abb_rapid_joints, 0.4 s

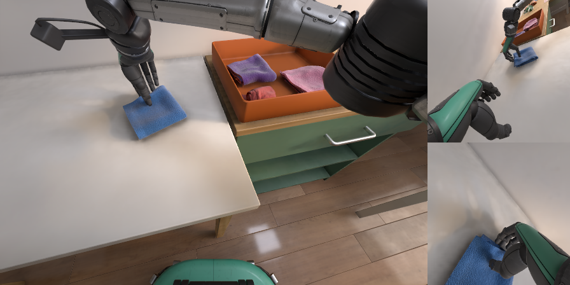R joints 122 -3 -91 70 78 -69 45, 587 183 835, -8 -7 -99, 85 52 -10, 36, tips 15 21 124, 22 72 126, 4 72 126, -14 74 122, -29 73 110. L joints -20 67 80 108 110 -91 -30, 415 470 931, 12 -9 -99, -82 55 -15, 66, tips 15 -6 124, 21 -88 125, 4 -88 125, -12 -88 121, -27 -88 110. Torso joints 82. Base. Head 0 32. Camera 245 0 1088, 60 0 -80, 0 -100 0
T_ROB_R: MoveAbsJ [121.7,-2.8,-91.2,70.2,78.2,-69.2,44.7], vmax, fine, tool0;
T_ROB_R: g_MoveTo 35.7;
T_ROB_R: Set_thumb [15.1,20.9,124.4];
T_ROB_R: Set_index [21.6,71.5,125.9];
T_ROB_R: Set_middle [4.1,71.6,126.4];
T_ROB_R: Set_ring [-13.7,73.5,122.3];
T_ROB_R: Set_little [-29.0,73.4,110.1];
T_ROB_L: MoveAbsJ [-19.6,67.4,79.9,107.7,109.9,-91.0,-29.6], vmax, fine, tool0;
T_ROB_L: g_MoveTo 66.1;
T_ROB_L: Set_thumb [15.3,-6.4,124.0];
T_ROB_L: Set_index [20.7,-87.5,125.5];
T_ROB_L: Set_middle [4.0,-87.5,125.4];
T_ROB_L: Set_ring [-12.3,-88.1,121.1];
T_ROB_L: Set_little [-26.9,-87.6,109.7];
Set_torso [82.0];
Set_base [0.0,0.0,0.0];
Set_head [-0.1,32.0];

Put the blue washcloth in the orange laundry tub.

T_ROB_R: MoveAbsJ [122.5,-1.1,-92.3,73.9,74.8,-66.0,48.3], vmax, fine, tool0;
T_ROB_R: g_MoveTo 44.7;
T_ROB_R: Set_thumb [15.1,16.9,124.4];
T_ROB_R: Set_index [20.6,76.5,124.9];
T_ROB_R: Set_middle [4.2,76.7,124.8];
T_ROB_R: Set_ring [-12.3,76.3,122.4];
T_ROB_R: Set_little [-27.0,78.4,109.1];
T_ROB_L: MoveAbsJ [-19.6,67.4,80.0,107.6,109.9,-91.1,-29.6], vmax, fine, tool0;
T_ROB_L: g_MoveTo 65.8;
T_ROB_L: Set_thumb [15.3,-6.8,124.0];
T_ROB_L: Set_index [20.6,-87.6,125.1];
T_ROB_L: Set_middle [3.6,-87.4,125.2];
T_ROB_L: Set_little [-27.8,-88.9,109.9];
Set_base [-0.1,0.0,0.0];
